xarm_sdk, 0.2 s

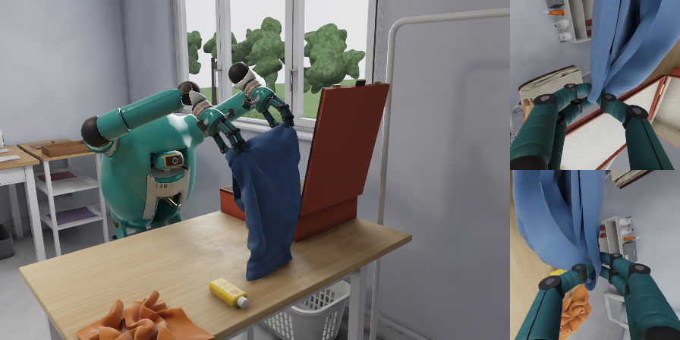R 702 -94 380, 72 18 -67, 69 -15 71, 1, tips 0 -8 144, 12 11 147, -12 9 147. L 703 102 434, 73 19 -66, -68 15 -71, 0, tips 0 5 144, 12 -13 144, -12 -8 147. Base. Camera 1625 -822 624, -73 63 -25, 65 76 -1
right.set_servo_cartesian([702.5, -94.3, 380.3, 133.4, -13.5, 91.6])
right.set_gripper_position(3)
right.move_thumb(0.0, -7.7, 143.6)
right.move_index(11.5, 10.6, 147.0)
right.move_middle(-11.5, 9.3, 147.2)
left.set_servo_cartesian([702.8, 101.6, 433.9, -132.6, 13.9, -88.1])
left.set_gripper_position(0)
left.move_thumb(0.0, 4.9, 144.0)
left.move_index(11.5, -12.7, 144.2)
left.move_middle(-11.5, -7.8, 146.8)
base.move(0.0, 0.0, 0.0)

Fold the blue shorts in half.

right.set_servo_cartesian([683.5, -94.1, 360.9, 135.4, -13.1, 92.1])
right.set_gripper_position(0)
right.move_thumb(0.0, 15.8, 129.9)
right.move_index(11.5, -11.6, 135.7)
right.move_middle(-11.5, -13.7, 135.2)
left.set_servo_cartesian([681.8, 101.0, 413.1, -134.7, 13.4, -87.5])
left.set_gripper_position(2)
left.move_thumb(0.0, -19.2, 128.3)
left.move_index(11.5, 1.2, 137.9)
left.move_middle(-11.5, 15.3, 134.6)
base.move(0.1, 0.1, 0.0)
